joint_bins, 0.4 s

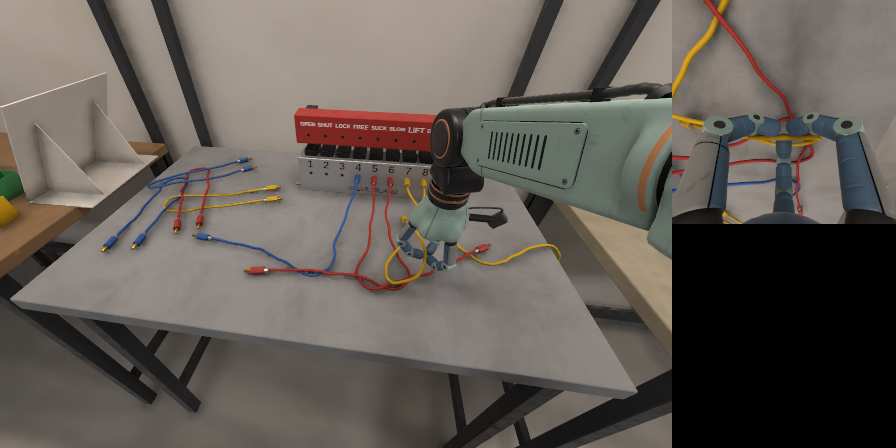R joints -14 5 92 -5 67 -134, 471 101 918, 6 0 -100, -86 51 -6, 8, tips 0 -12 132, 10 6 133, -11 6 133. Torso joints 66. Base. Camera 92 222 1318, 75 11 -66, 14 -99 0

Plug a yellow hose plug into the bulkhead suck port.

125 117 127 125 134 138 12 128 128 128 128 128 128 128 128 128 128 128 128 128
